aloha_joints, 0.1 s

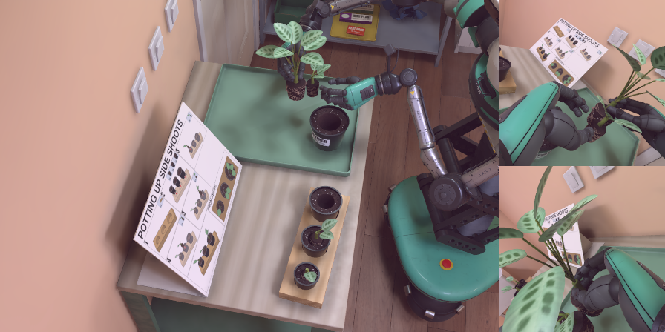R joints 61 56 -48 90 -64 39 -151, 611 -148 186, -4 93 -37, 100 4 0, 7, tips 16 35 124, 24 58 125, 6 58 125, -10 43 55, -22 42 51. L joints 47 6 -59 115 -24 -88 126, 524 -101 177, 67 -62 -40, -70 -71 -7, 25, tips 16 -27 124, 24 -67 126, 6 -67 125, -10 -40 66, -22 -39 59. Torso joints 234. Base. Camera 849 1100 1561, -4 -57 -82, -99 12 -3
[0.814, 0.110, -1.038, 2.006, -0.427, -1.527, 2.206, 0.26, 0.016, -0.027, 0.124, 0.024, -0.067, 0.126, 0.006, -0.067, 0.125, -0.010, -0.040, 0.066, -0.022, -0.039, 0.059, 1.071, 0.971, -0.836, 1.566, -1.121, 0.685, -2.639, 0.08, 0.016, 0.035, 0.124, 0.024, 0.058, 0.125, 0.006, 0.058, 0.125, -0.010, 0.043, 0.055, -0.022, 0.042, 0.051, 0.234, 0.000, 0.000, 0.000]

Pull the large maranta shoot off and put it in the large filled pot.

[0.814, 0.097, -1.036, 1.997, -0.430, -1.536, 2.210, 0.26, 0.016, -0.027, 0.124, 0.025, -0.067, 0.126, 0.006, -0.067, 0.125, -0.010, -0.040, 0.066, -0.021, -0.039, 0.060, 1.071, 0.971, -0.836, 1.567, -1.121, 0.685, -2.638, 0.00, 0.018, 0.055, 0.117, 0.021, 0.048, 0.122, 0.005, 0.048, 0.121, -0.010, 0.043, 0.055, -0.021, 0.041, 0.052, 0.234, 0.000, 0.000, 0.000]
